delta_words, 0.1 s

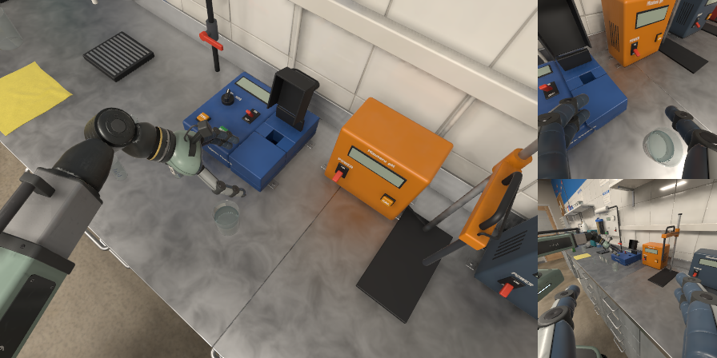R 173 416 -326, -19 19 96, 98 2 19, 126, tips 0 -75 146, 12 74 147, -12 74 147. L -49 578 349, 74 65 16, 21 0 -98, 105, tips 0 61 146, 12 -60 147, -12 -60 147. Camera 721, 4 87 48, 100 -4 0

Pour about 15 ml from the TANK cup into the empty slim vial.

R right 0 L left 31 down 16 near 43 cw 11 tipright 4 close 1t500500500i500500500m500500500
